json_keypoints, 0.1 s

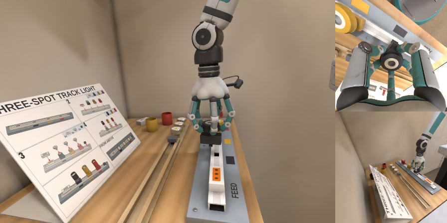R 449 -27 127, 0 0 -100, 19 98 0, 50, tips 0 -33 146, 32 -10 147, 20 27 146, -19 27 146, -31 -10 146. Base. Camera 314 497 318, 45 -86 -25, -89 -45 -8
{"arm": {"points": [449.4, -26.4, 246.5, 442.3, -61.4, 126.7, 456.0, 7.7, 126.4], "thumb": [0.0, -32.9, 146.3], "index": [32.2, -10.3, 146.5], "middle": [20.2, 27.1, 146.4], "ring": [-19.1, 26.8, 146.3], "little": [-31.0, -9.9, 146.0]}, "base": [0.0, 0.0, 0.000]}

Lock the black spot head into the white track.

{"arm": {"points": [435.1, -26.1, 234.8, 432.0, -54.4, 115.0, 437.5, 1.0, 114.7], "thumb": [0.0, -8.5, 134.4], "index": [0.1, 0.5, 128.5], "middle": [1.3, 0.8, 128.8], "ring": [1.5, 1.5, 128.3], "little": [-1.7, -0.3, 129.6]}}
